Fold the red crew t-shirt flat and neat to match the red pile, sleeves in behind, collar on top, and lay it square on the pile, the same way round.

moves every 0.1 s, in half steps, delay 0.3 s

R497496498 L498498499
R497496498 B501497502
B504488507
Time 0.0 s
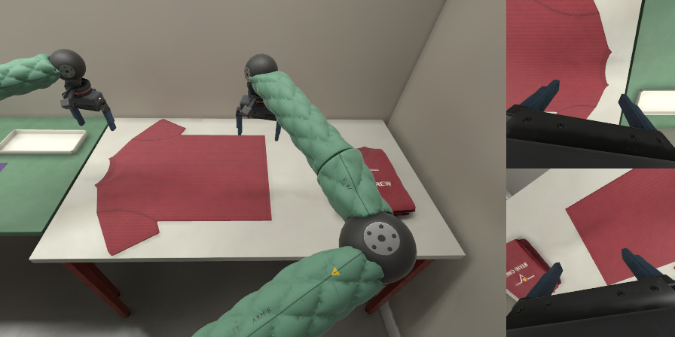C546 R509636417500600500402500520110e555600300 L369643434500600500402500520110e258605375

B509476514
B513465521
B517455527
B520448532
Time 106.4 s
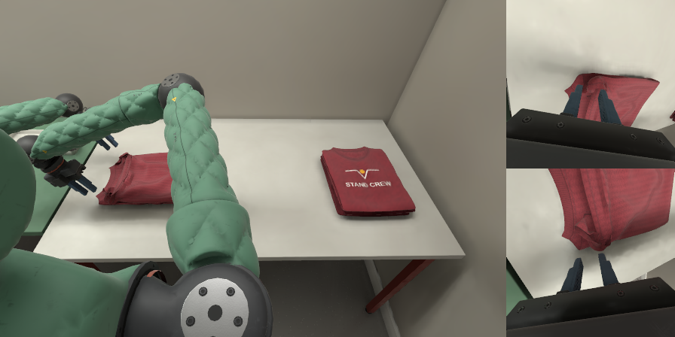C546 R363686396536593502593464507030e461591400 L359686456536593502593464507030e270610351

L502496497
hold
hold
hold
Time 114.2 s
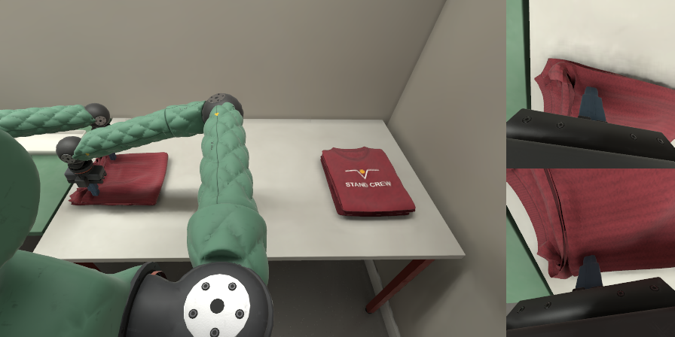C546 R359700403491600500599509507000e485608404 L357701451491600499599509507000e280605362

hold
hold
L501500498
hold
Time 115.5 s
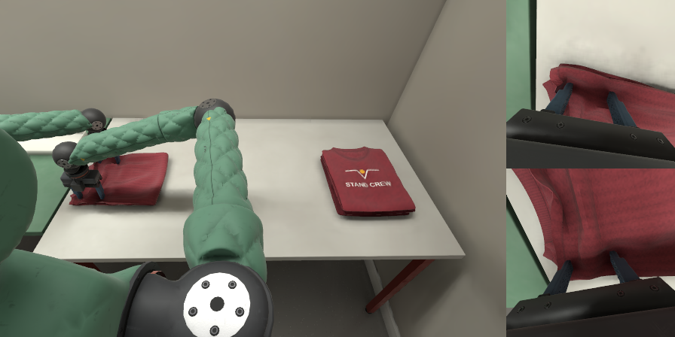C546 R351703402493600500599507507088e475611402 L349703450493600500600507507084e276607358

L497500498
R501498498500500500500
hold
hold
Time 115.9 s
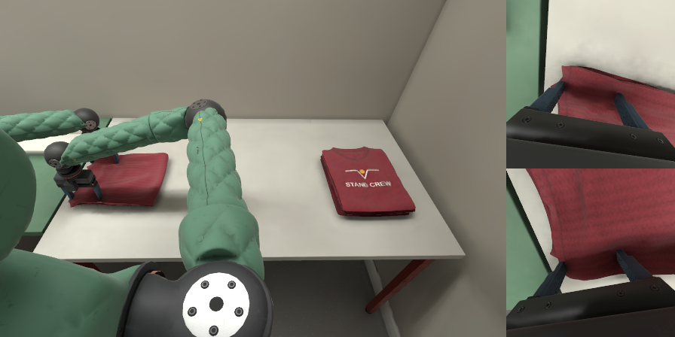C546 R348703402494600500600506507092e472611402 L346703450495600500600505507092e274607356

hold
R501496498 L500498497
R501492498 L501494498
R501484498 L501486498500500500500
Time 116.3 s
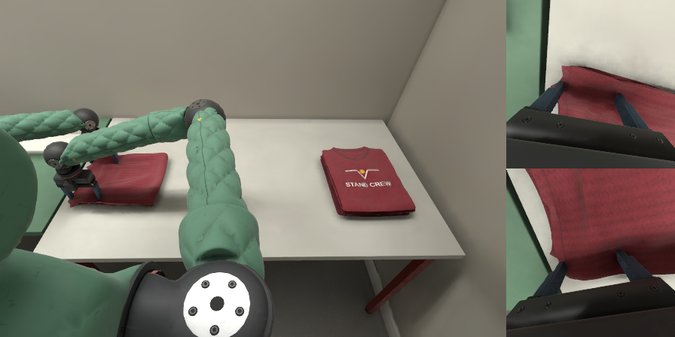C546 R347703402495600500600505507092e471611402 L346703450495600500600505507092e274607355

R501476498500500500500 L501476498
R501470498 L500470497
R501478496 L502476497500500500500
R502488497
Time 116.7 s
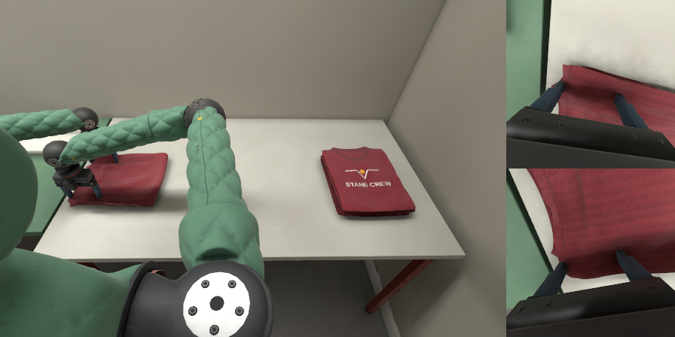C546 R347700402495600500600505507092e472609402 L345700450495600500600505507092e273607355

hold
hold
hold
hold
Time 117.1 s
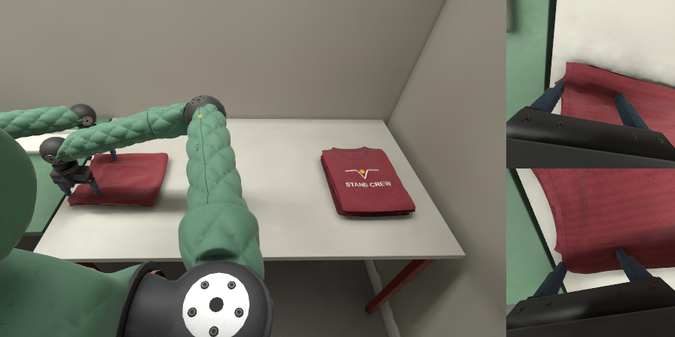C546 R347698402495600500600505507092e472608402 L346698450496600500600504507092e273606355

R500498497
L500496497
R500498497
hold
hold
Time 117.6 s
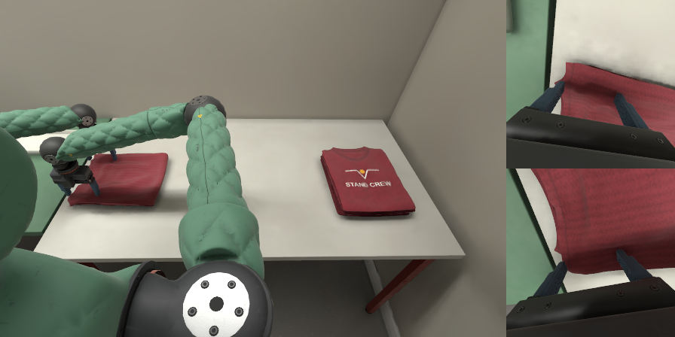C546 R347698402495600500600505507092e472608402 L345698450496600500600504507092e273606354

hold
R502482497501500498518 L502484497500500500518
R504470498500500497500 L504470498
R510466497500500497500 L510466497500500497500e505490506
R520474500 L519474494500500497500
R536478502500500497500 L535480494500500497500
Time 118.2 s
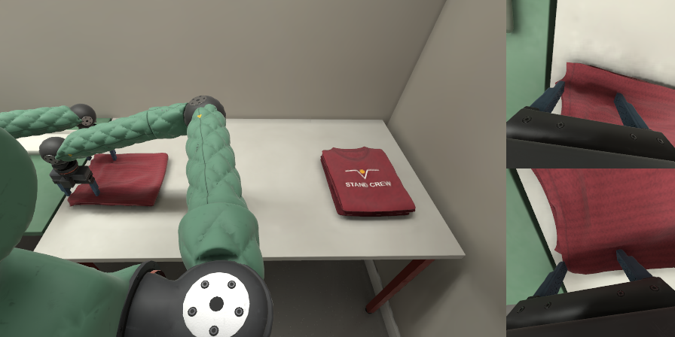C546 R347697402496600500600504507099e471606402 L345697450496600500600504507104e272605354

R551482506501500496500 L548480493501500496500
R558486506501500496500 L554484491
R559490505 L557490491500500497500
R559494505 L560494490
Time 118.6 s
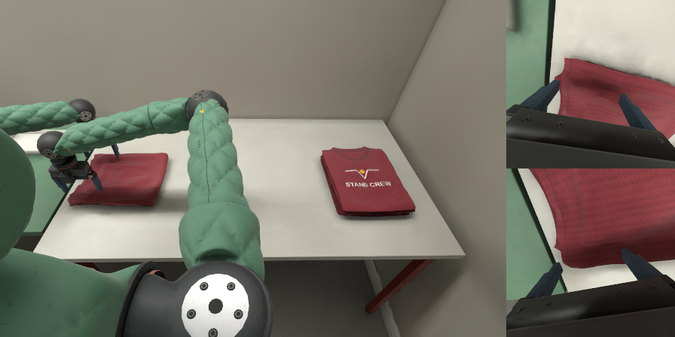C546 R352692403498600500600502507110e477603403 L350692449498600500600502507110e274603356

R558500506e540500503 L554500491e528510529
R558506506 L554504491e531508531
R551508506 L549508492e531508531
R539512502 L538512493e526514525
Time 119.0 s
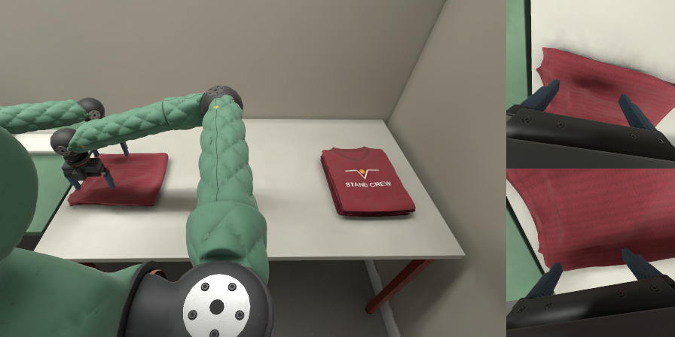C546 R364691404499600500600501507110e488600404 L362691448500600500600500507110e278604360

R523516500 L524516495
R513522500 L511520496
R507530498 L505530496
R504530498 L504530498
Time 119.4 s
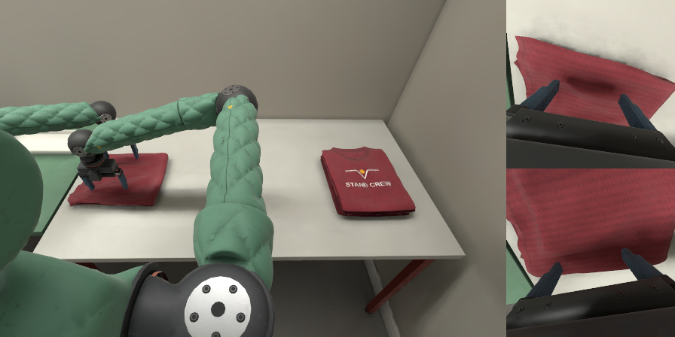C546 R373693405499600500600501508110e495601405 L371693447500600500600500507110e281605364

R504528498 L504530498
R504522498 L504522498
R502516497 L504514498
L503504500
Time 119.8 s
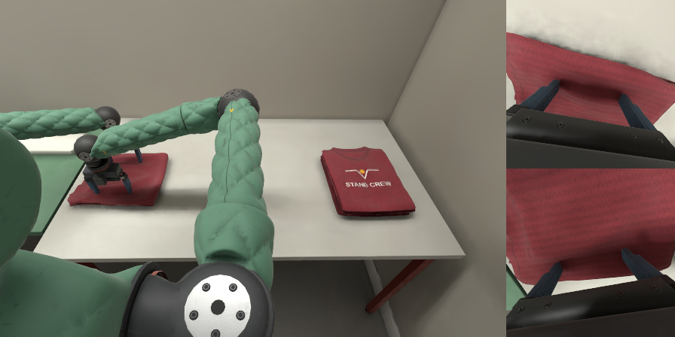C546 R374700406500600500600500507110e495605404 L372700447500600499600500507110e283608364

L501500498
hold
hold
R508498496500498500500 L504498495500498500500
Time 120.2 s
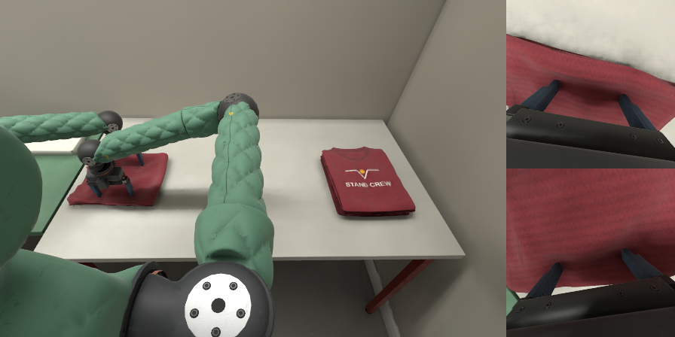C546 R375703406499600500600501507110e495607404 L372703447500600500600500507110e283610365

R515498494500496500500 L506498492500494500500
R524498491500490500500 L510498487500490500500
R534498485500486500500 L515496484502486501500
R542498481500482500500 L518496479502482501500
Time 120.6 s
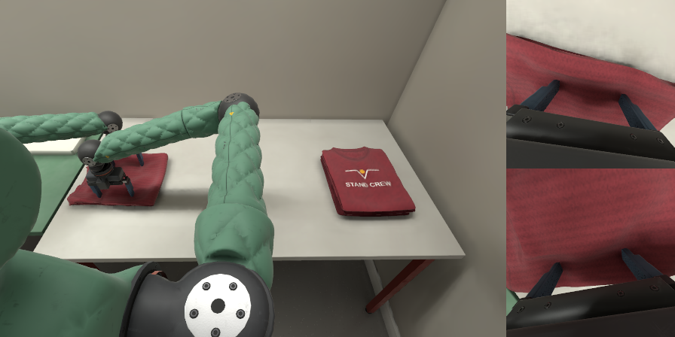C546 R376703405499600500600501509110e496607404 L372703446500600500600500509110e283610365

R548496479500480500500e531496499 L519496474500480500500
R551496479500478500500 L519498472500478500500
R553498480500476500500 L520498470500476500500
R554500478500476500500 L524498468500476500500
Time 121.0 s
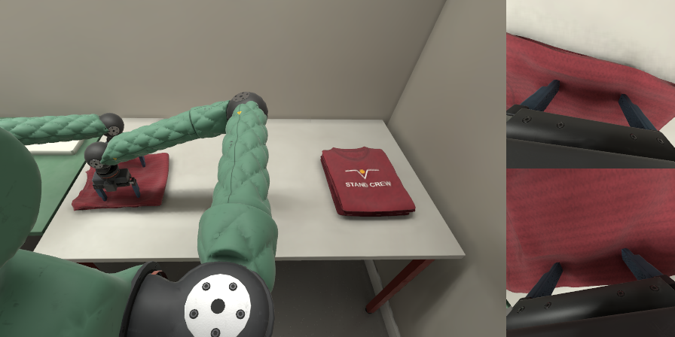C546 R384703402499600500598501521110e503605404 L375703442500600500598500521110e283610364

R554498481501476498500 L523496470500478500500
R553498483500476497500 L523498470500478500500
R555498484498476499500 L523498467500476500500e510508507
R553496483500476500500 L524498465500476500500e510506507
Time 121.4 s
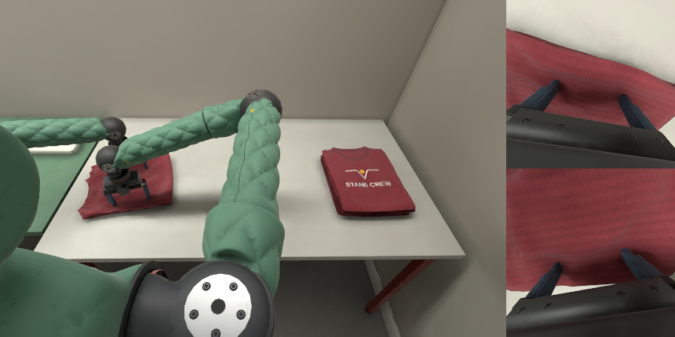C546 R396703398500600500592500540110e513603403 L380703436500600500592500539110e282611364

R554498481500476500500 L524498465500476500500e510508507
R553498483500478500500 L524498465499478502500
R552498484500476500500 L524498465499478502500
R548498486500478500500 L524496465500478500500
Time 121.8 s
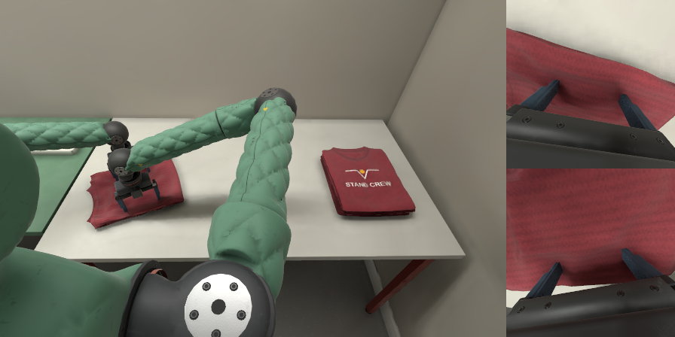C546 R406703395500600500585500553110e522600402 L384703430500600501585500553110e282611364

R545500487498478499500e533492493 L523498467498478499500
R542498487498480499500 L521498468498480499500e510512507
R534496491500484500500 L518498473500484500500e511506508
R526496492500488500500 L513494482500488500500
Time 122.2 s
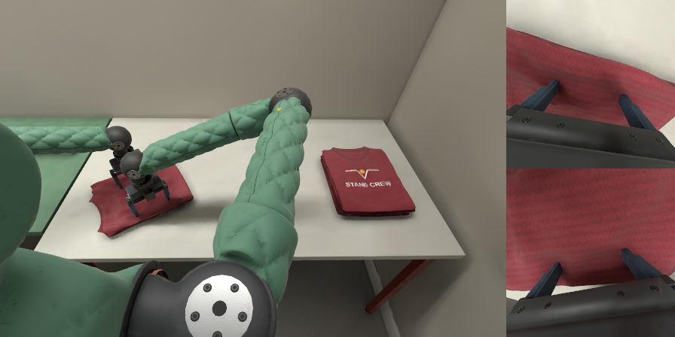C546 R416703392500600500575501566110e532598400 L389703423500600500575500566110e283613364

R518500493 L510500487500492500500
R510498497500498500500 L505498494
R504498498
hold
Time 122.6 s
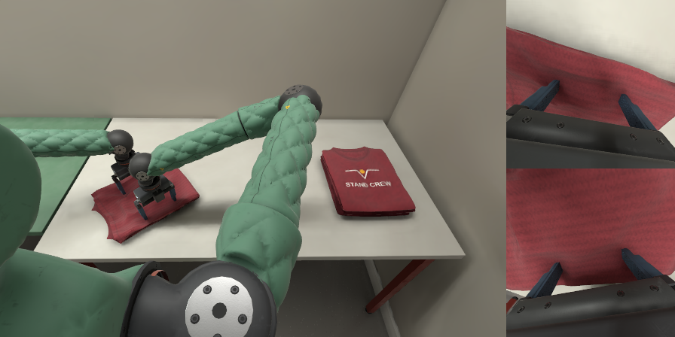C546 R421703391500600499569501573110e536596399 L392703419500600500568500573110e283613364

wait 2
R505498496501496498500 L503496492500498500500
R509498494501494498500 L504496488500494500500
R516498492500490500500 L507498480500490500500
R521498488500488500500 L509498474500488500500
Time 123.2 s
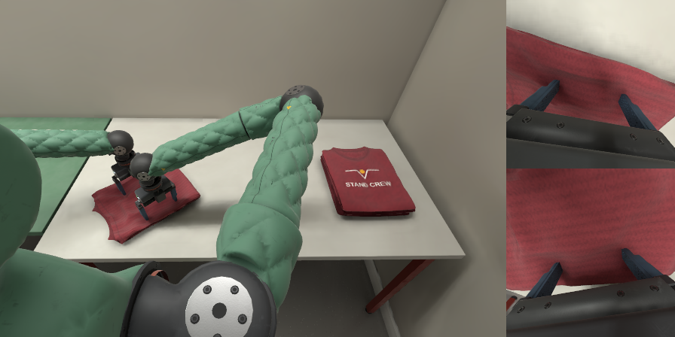C546 R421703391500600500568501573110e536596398 L392703419500600500568500573110e283613364

R528498486500482500500 L513498467499484502500
R532498484500480500500 L515498461499480502500
R535498484500478500500 L517498455500478500500
R536498482500476500500 L518498453500476500500
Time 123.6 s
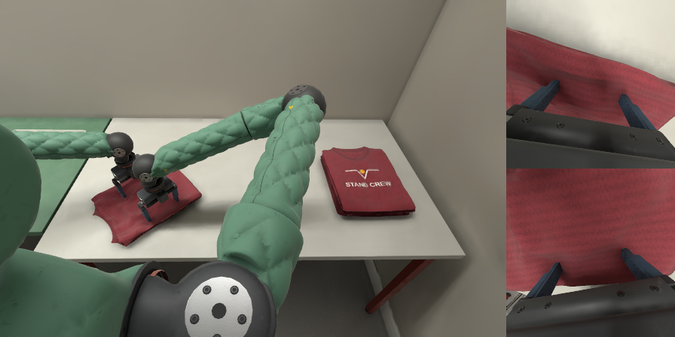C546 R425703389500600500562500578110e540595397 L393703415500600500562500578110e282614363

R533498483500476500500 L518498453500476500500e505508504
R533498483500476500500 L518498453500476500500
R535498484500476500500 L519496452500476500500
R535498484500476500500 L519498452499476502500
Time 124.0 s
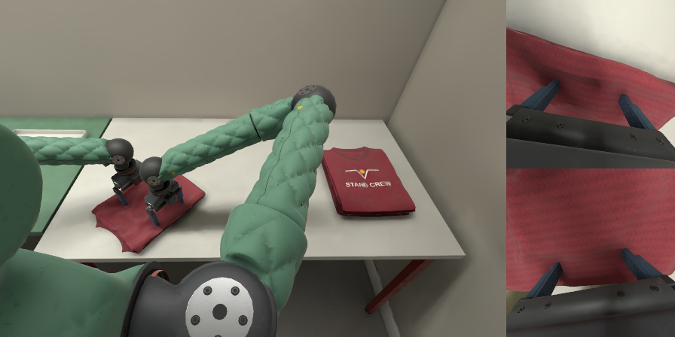C546 R432703386500600500548500588110e546594395 L396703406500600500548500588110e282616363

R532498484500476500500e520492490 L522498451499476502500
R532498484500476500500e517490490 L523498450500476500500
R530498483500476500500 L523498450500476500500
R531498486500476500500 L522498451500476500500
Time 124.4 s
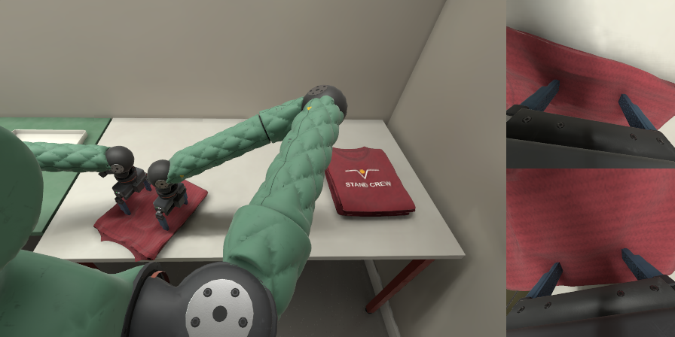C546 R438703383500600500533500595110e552592392 L400703397500600500532500595110e282618363

R529500485500476500500 L525498451498476499500
R528498486500476500500 L523498452498478499500
R528498486500476500500 L523498452500478500500
R525498487500478500500 L524498455500478500500e519514512
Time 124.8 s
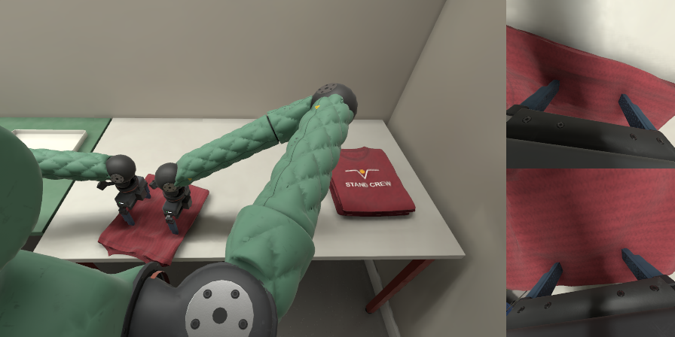C546 R445703380500600500515500599110e557590390 L404703386500600500514500599110e284622363

R520498487500482500500 L522498461500482500500
R516498489500486500500 L517498468500484500500
R512498491501490498500 L512498477499490502500
R508498496501492498500e497496500 L508498483499494502500
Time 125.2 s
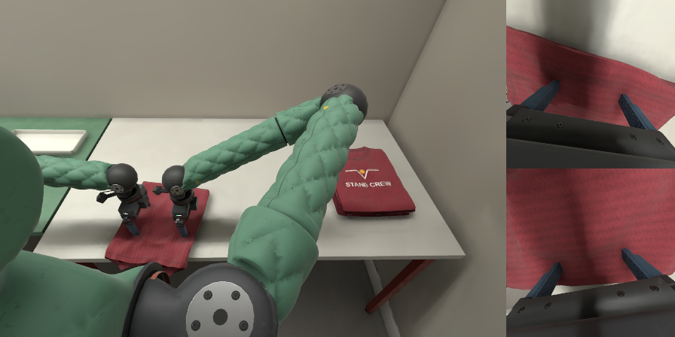C546 R450703378500600500499500600110e561589388 L409703377500600500499500600110e286625365

Re496496502 L504498491500496500500
hold
R501498496
hold
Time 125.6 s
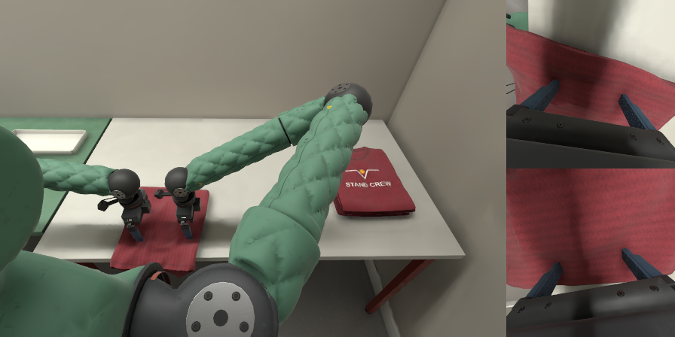C546 R452703377500600500491500600110e561588387 L411703373500600500492500600110e288626366

hold
hold
hold
L498500499
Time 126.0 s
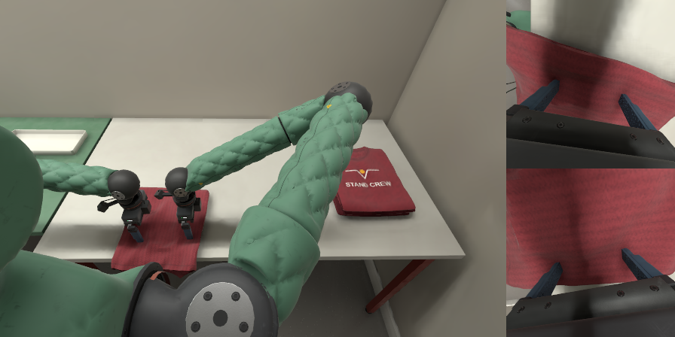C546 R452703377500600500491500600110e561588387 L411703373500600500491500600110e288626366

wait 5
R501490498 L501488498
R501480498500502500500 L501478498500502500500
R500466497 L498466499500504500500
R500458497502504501500 L497456498503504500500
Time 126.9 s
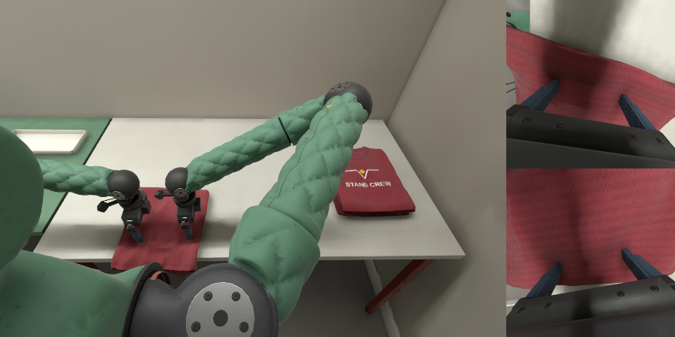C546 R452703376500600500491500600110e562587387 L411703373500600500491500600110e288626365

R501454498507504500500e508472493 L493452500507504500500
R504454501510504500500e506470492 L490452500509504502500
R506452499510502500500e510472490 L483454502509504502500
R506456499510504500500e510478490 L482458501510502500500
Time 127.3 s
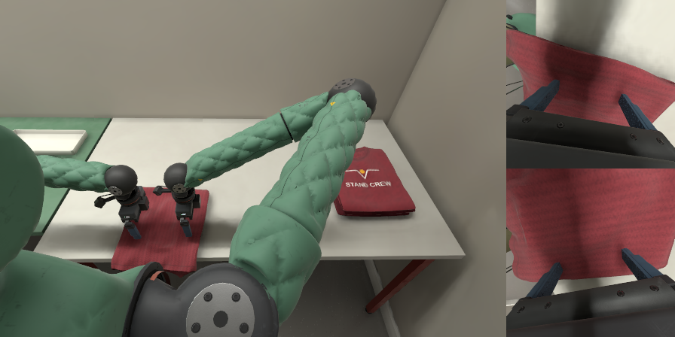C546 R452695377500600502494498600110e563583386 L410695373500600502494498600110e286622365

R506464499509504502500e507482490 L482464501510502500500
R506474499506502499500 L486476499
R504486498503500500500 L492486501
hold
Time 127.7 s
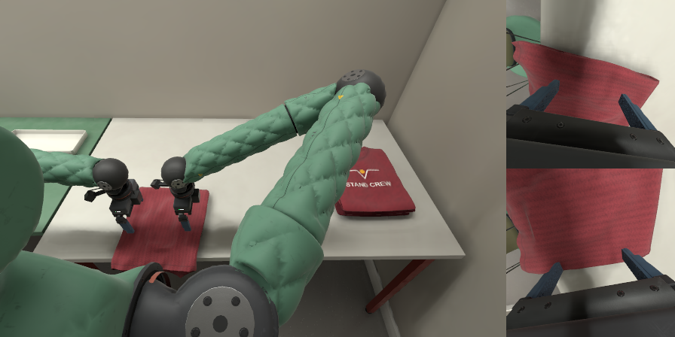C546 R453687377500600508496492600110e566577383 L407687374500600509495491600110e282616363

R501498498
hold
hold
B493500500
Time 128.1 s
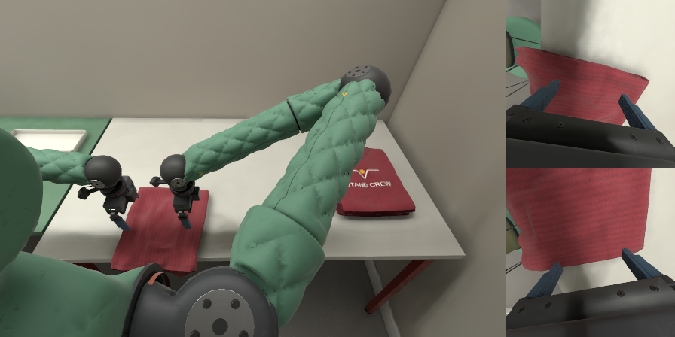C546 R453685377500599510496490599110e566575383 L405685374500600510496490599110e281615362

B481500500
B468500500
B457500500
B447500500
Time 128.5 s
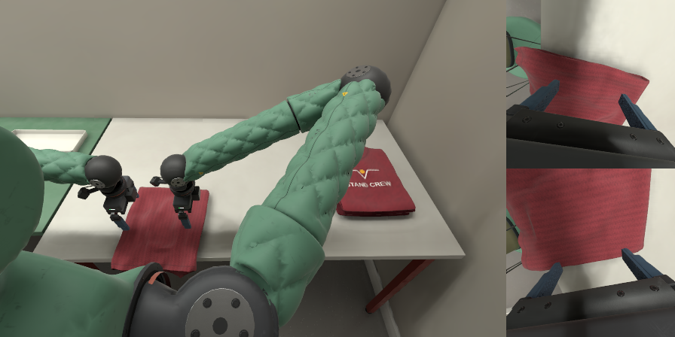C546 R454685376500600510496490599110e566575379 L405685373500600509496491599110e281615358

B439500500
B435500500
B436500501
B438500501
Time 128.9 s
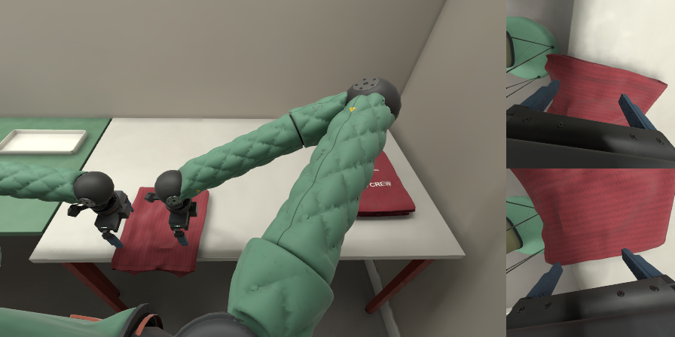C546 R454684355500599510496490599110e567575358 L406685353500600510496490599110e282615337

B442500500
B452500500
B464500500
B476500500
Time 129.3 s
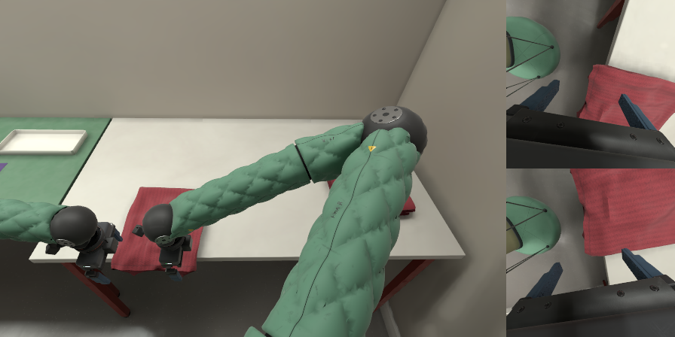C546 R455685327500599510496490599110e567575333 L406685324500600510496490599110e282615312

hold
hold
hold
hold
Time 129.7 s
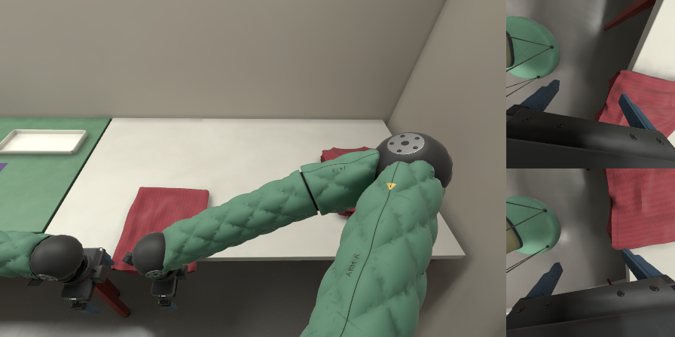C546 R455684316500599510496490599110e568576322 L407685313500599510496490599110e283616301

hold
hold
hold
hold
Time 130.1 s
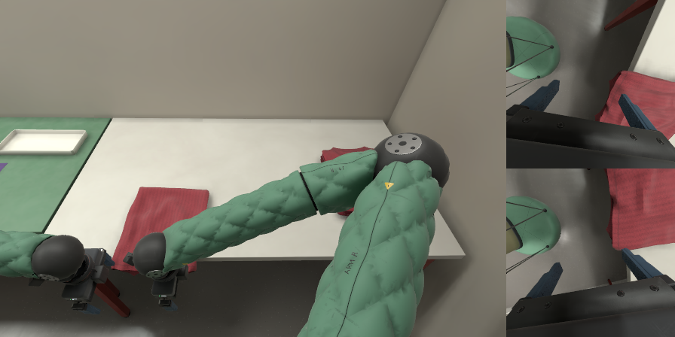C546 R455685317500600510496490599110e568575322 L407685314500600510496490599110e283615301

hold
R501502498504500498500 L500502500504500498500
R501504498507502498500 L500504500508502496500
R502510501514502495500 L500510500514502495500
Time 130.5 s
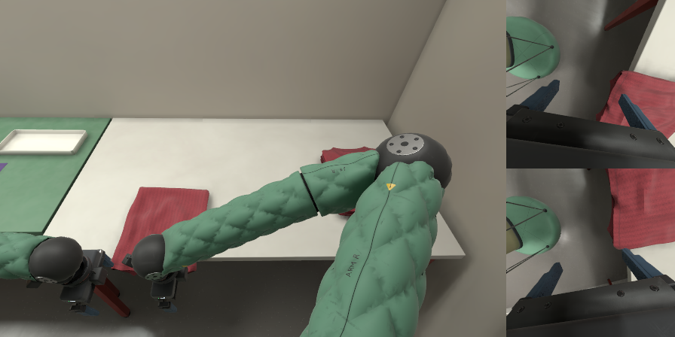C546 R455685316500599510496490599110e568575322 L407685313500600510496490599110e283615301

R502516504520504493500 L503516502519504494500
R504524505524504491500 L502522507524504491500
R504526508527504491500 L500526510528504489500
R504528511528504489500e450520530 L499526512530504490500
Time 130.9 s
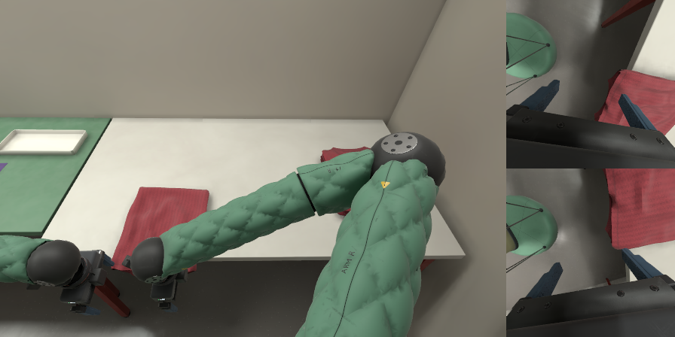C546 R455686317502598517497483598110e564577325 L407687314503599517497483599110e281618299

R506526512531506489500 L500526513530506490500
R506526512531506489500 L499526514531506489500
R506526512531506489500 L499526514531506489500
R505526514531504489500 L499526514531506489500
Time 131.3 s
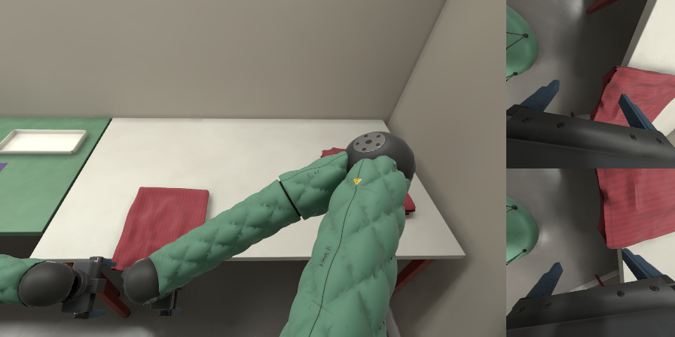C546 R456692319510593536498464593110e554581331 L407692317510593536498464593110e277624293

R505524514531504489500e435532526 L501524516531506489500
R505526516530506490500 L500524520533506490500e484528468
R503524522532508491500 L500524523532506491500e487528470
R503522530532508494500 L500522530530506493500e491528473
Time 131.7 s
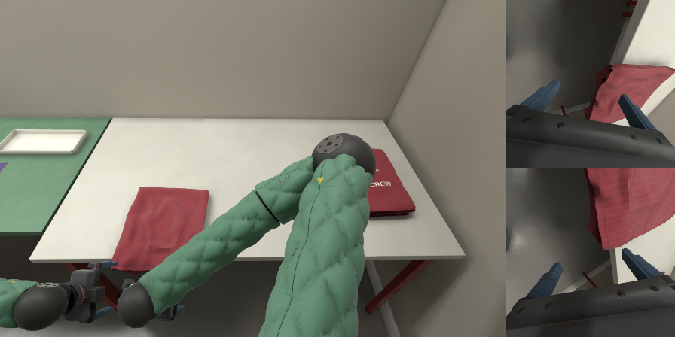C546 R457699323520580557498442582110e542588336 L406699321520580557498442582110e272631284

R502524534532508494500 L500526533530508493500
R500520533526506495500 L501520531528508496500
R500516530522504494500 L501516528524506495500
R500510523518504496500 L503510522518504496500
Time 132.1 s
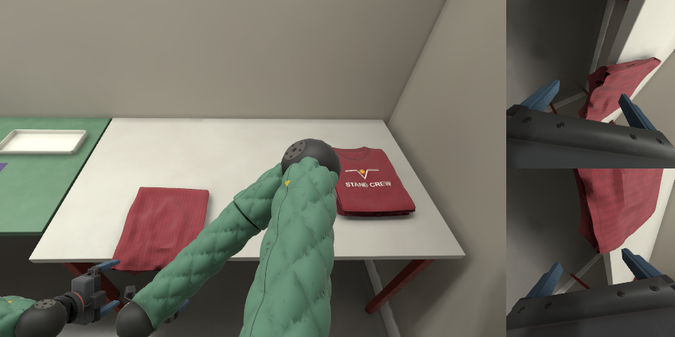C546 R457704329527564572499425567110e530596340 L406704327527564572498426567110e270638278

R500506513511502498500 L502506514511502498500
R502502504506502499500 L501502506506502499500
L502498501
hold
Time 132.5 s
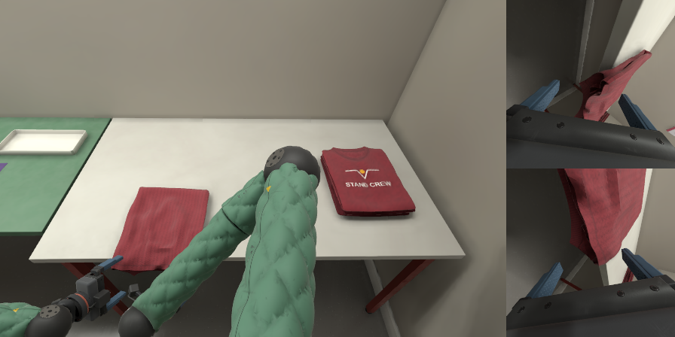C546 R457707334531554578498418557110e524601341 L406707332531554578498418557110e270642276

hold
R501498506 L502498504
R500498513 L500498513
R500496523 L500496523
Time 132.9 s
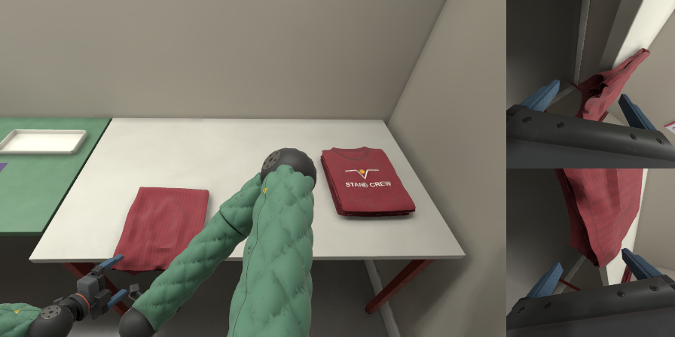C546 R457708334532553579498417556110e524601341 L406708332532553579498417556110e269642275

R501496528 L501496528e508486519
R502496534 L502496534e508488519
R501496536 L499496537e508490516
R499494537 L499492537
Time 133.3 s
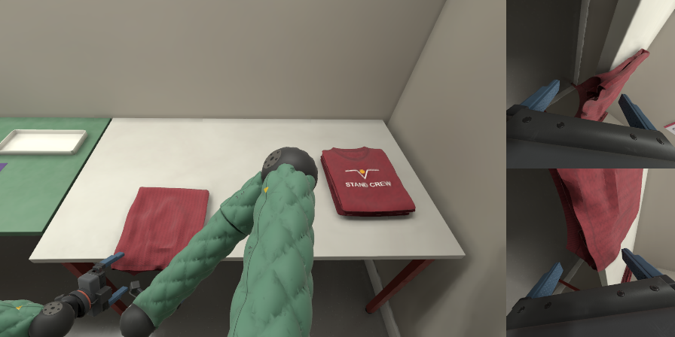C546 R456707338532553579498417556110e525600341 L405707336532553579498417556110e270640277

R499490537 L501490536
R500482533 L502484534
R500474530 L500474530
R501468518 L500466520
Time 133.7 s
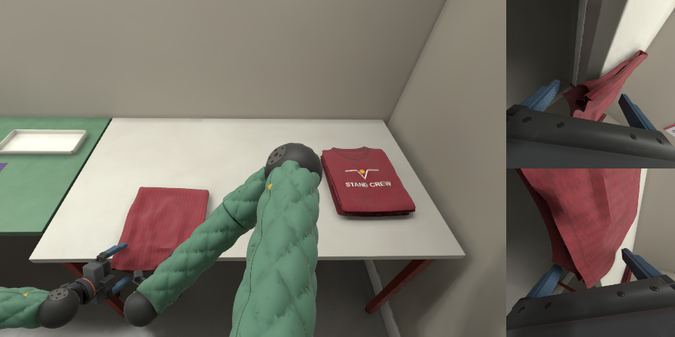C546 R456707346532553579498417556110e527596341 L405707344532553579498417556110e271638279

R502464507e504468498 L501464506
R502462501e507470498 L502462501
R500462500e510474497 L503462500
R501470498e507480498 L503470500
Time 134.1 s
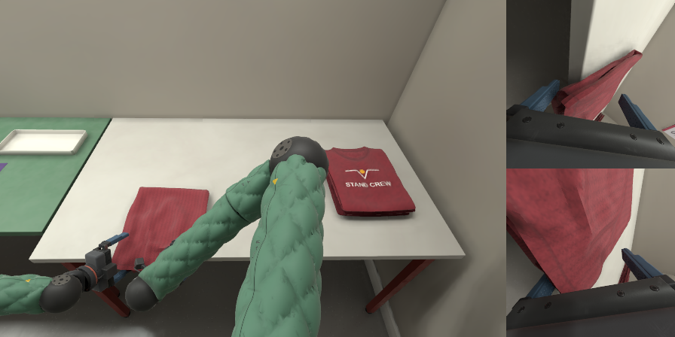C546 R456702351532553579498417556110e529590340 L405702350532553579498417556110e270635281

R501478498e504490498 L503478500
Re503498500 L501486498
R503494500
hold
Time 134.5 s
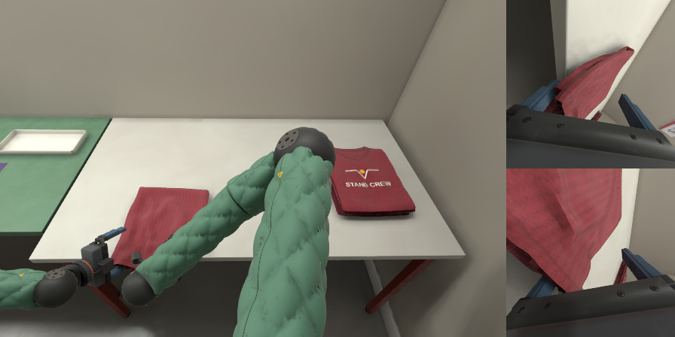C546 R456696352532553579498417556110e530586339 L405696350532553579498417556110e270631281

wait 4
L502498497
hold
hold
hold
R500506493500500500460 L503504492500500500460
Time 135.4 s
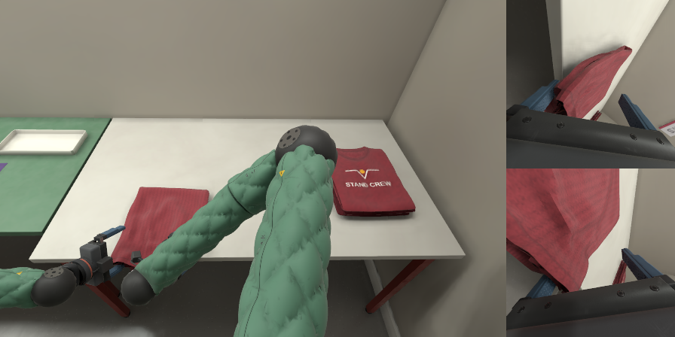C546 R456695352532553579498417556110e530585339 L405695350532553579498417556110e270631281

R502514487500500500460 L502512487500500500460
R502520484500500500460 L502518484500500500460
R503520482500500500460 L500520483
R502520481500500500460 L502522481500500500460e507514500
R502520481500500500460 L503522482500500500460e506512502
